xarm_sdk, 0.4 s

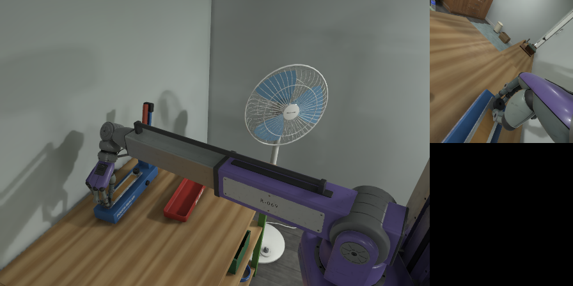R 769 -282 81, 0 0 -100, 23 97 0, 20, tips 14 29 122, 24 65 123, 6 64 122, -8 28 66, -16 31 56. Base. Camera 385 493 860, 3 -83 -56, -100 -6 4
arm.set_servo_cartesian([769.0, -281.6, 81.0, 179.9, 0.1, 167.0])
arm.set_gripper_position(184)
arm.move_thumb(14.1, 29.3, 121.5)
arm.move_index(24.5, 64.5, 123.0)
arm.move_middle(5.6, 64.4, 121.8)
arm.move_ring(-7.7, 28.3, 65.8)
arm.move_little(-16.4, 30.5, 56.4)
base.move(0.0, 0.0, 0.0)

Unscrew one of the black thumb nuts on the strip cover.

arm.set_servo_cartesian([768.7, -281.5, 81.0, 180.0, -0.1, 142.0])
arm.set_gripper_position(240)
arm.move_thumb(13.9, 24.7, 121.5)
arm.move_index(24.3, 68.7, 123.0)
arm.move_middle(5.6, 68.1, 122.2)
arm.move_ring(-7.7, 27.7, 64.8)
arm.move_little(-15.8, 30.7, 57.8)
base.move(-0.1, 0.1, 0.0)
